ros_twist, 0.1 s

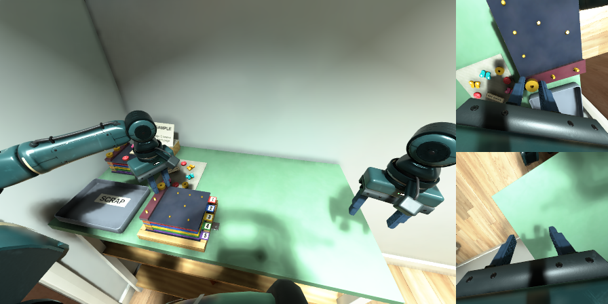R 434 -240 938, 1 0 -100, 16 99 0, 68. L 398 325 901, -1 0 -100, -89 45 1, 29. Base. Camera 112 25 1309, 76 22 -61, 28 -96 0

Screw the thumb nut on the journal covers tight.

right_twist: {linear: {x: 0.000, y: 0.000, z: 0.000}, angular: {x: 0.00, y: 0.00, z: 0.00}}
right_gripper: {position: 0.068}
left_twist: {linear: {x: 0.003, y: -0.001, z: -0.003}, angular: {x: -0.01, y: -0.02, z: 2.09}}
left_gripper: {position: 0.029}
cmd_vel: {linear: {x: 0.000, y: 0.000}, angular: {z: 0.00}}
